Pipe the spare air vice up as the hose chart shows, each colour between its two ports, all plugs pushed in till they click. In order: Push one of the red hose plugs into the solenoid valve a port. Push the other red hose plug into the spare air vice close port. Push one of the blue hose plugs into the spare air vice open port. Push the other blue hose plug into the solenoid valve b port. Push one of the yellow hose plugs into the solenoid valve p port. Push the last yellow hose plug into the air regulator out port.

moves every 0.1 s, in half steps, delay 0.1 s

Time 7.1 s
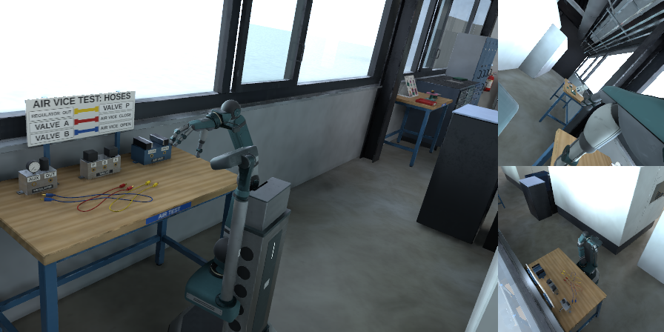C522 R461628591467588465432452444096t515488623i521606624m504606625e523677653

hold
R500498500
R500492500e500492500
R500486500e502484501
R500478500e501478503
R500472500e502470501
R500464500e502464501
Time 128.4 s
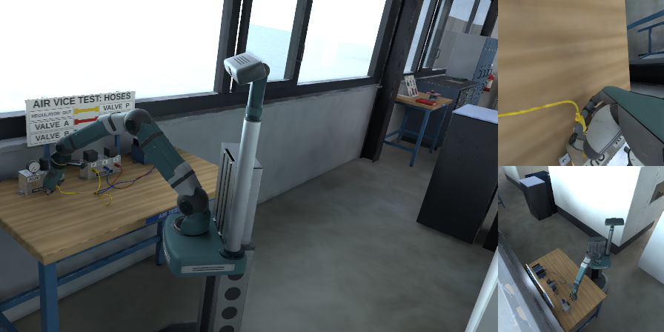C522 R322708642485571569457558431004t518533606i519558608m507545563e415612600

R486494523t500505497i501494497
R492498512500502500500t500506497i501493496
R493498508t500505497i501494497
R493500508t500503498i500496498
R494500506i501496498
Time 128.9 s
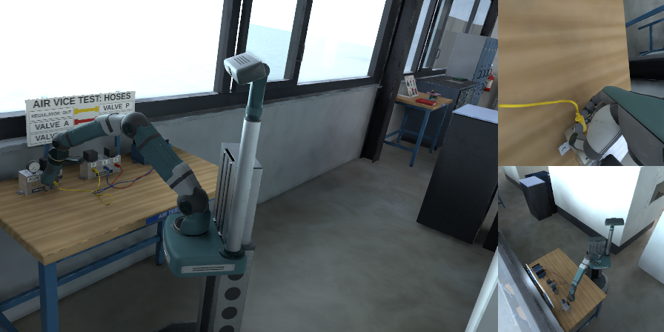C522 R319707646487571569457558431003t518533606i518558608m507545563e412617603

R492500504
R494500504
R494500504
hold
hold
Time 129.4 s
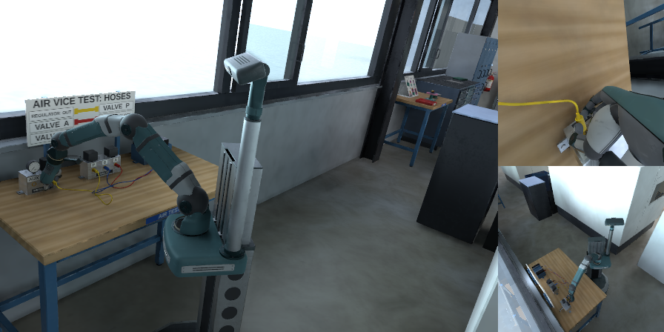C522 R318707647487571569457558431003t518533606i519558608m507545563e411618603

Rt500504498
Rt500505498i501494497
Rt500507496i501492495
R497500501499502502500t501514492i502486491m500500501
R496500505501502504500t502522487i504480486
R496500505500504506500t502522486i504479485
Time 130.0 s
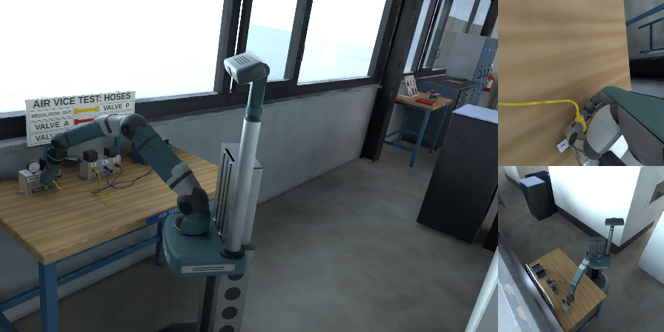C522 R317707647487571569456558431003t518533606i519558607m507545563e411618603

R496500505500506506500t502524485i502479485
R494496506m500500499
R490494509
R488496511
R488494511
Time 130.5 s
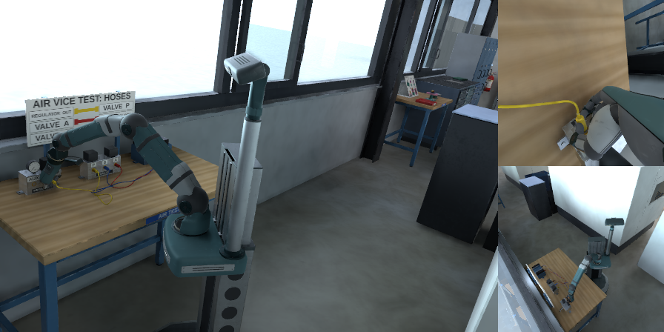C522 R317708649486571569452557433002t517534606i519558608m507545563e411618604

R487494514
R484494516
R484494516
R485494514
hold
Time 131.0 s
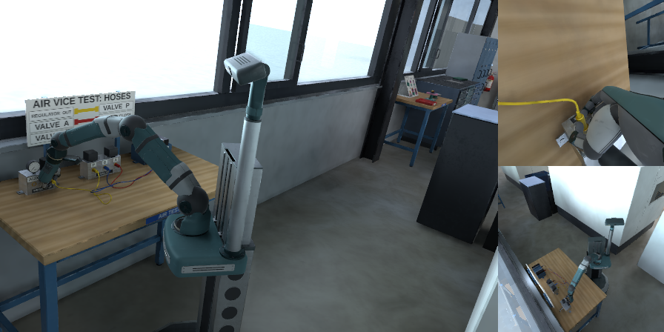C522 R315707650487571570453557433002t519535605i519559608m507545563e409620605

hold
R494498506500500500500
R497500501
R501500498
R503500497500500500500
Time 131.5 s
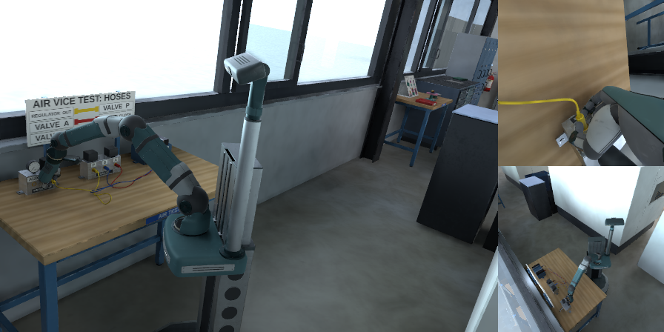C522 R315707650486570570453557433001t519535605i519559608m507545563e409620605

hold
R501500496t502519489i504480487m500501499
Rt502515491i503483489
Rt501511494i502487492
R501500498t501509495i502489494
Rt500504498i500496498
Rt500499500i500501500
R500500500t500497501i500503500
R499500502t500495501i500505500
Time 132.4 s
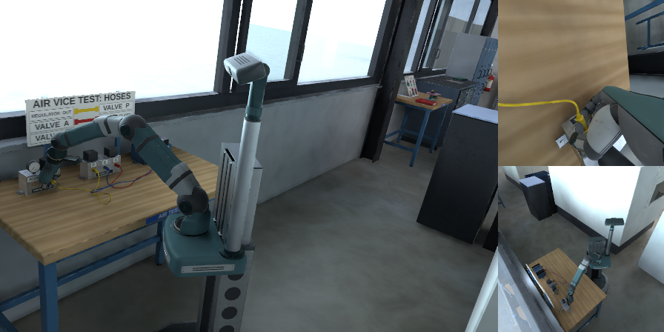C522 R315707649486571569453557433004t518534606i518559609m507546562e410619604

R499496502t498485500i498517498m500499505
R499490497t498483501i498517499m500498507
R500476487500498500500t498489501i498512499m500500507
R505462479500496500500t500496500i500504500m499500506
R516450472500496500500m499500505
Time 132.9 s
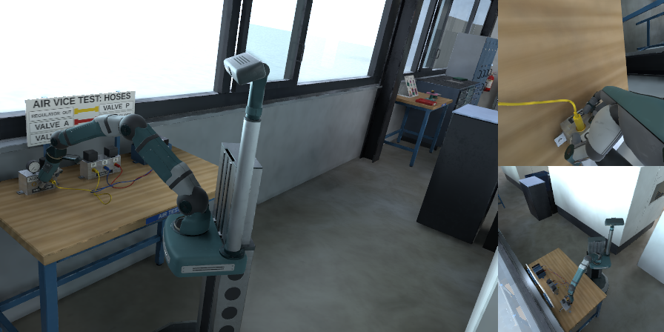C522 R315705648486571569453557432029t516517607i516577608m507544568e410618604

R528440467500496500500m500499504
R543432462500496500500i500499500
R553428457500496500500
R556428456499496497500
R552434459499496497500
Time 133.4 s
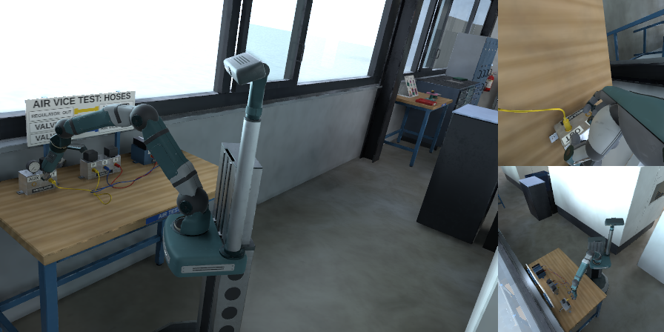C522 R324688639482570569456557431029t516516607i516577608m506543574e423605597

R540450471
R526468481
R510486491
R503498497
hold
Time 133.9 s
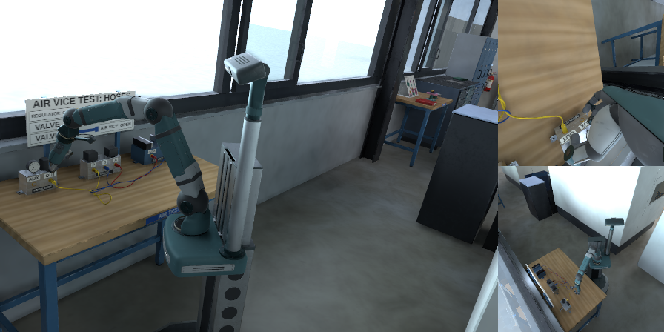C522 R333677632481571568458557430029t516516607i516577608m506543574e434598592

hold
hold
hold
hold
hold
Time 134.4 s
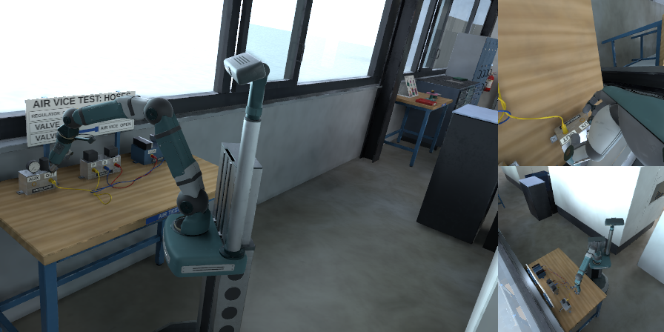C522 R333677632482571568458557430029t516516607i516577608m506543574e434598592

hold
hold
hold
hold
hold
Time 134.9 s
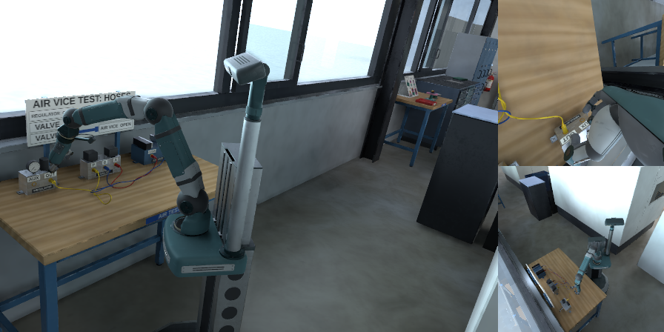C522 R333677632482571568458557430029t516516607i516577608m506543574e434598592

done
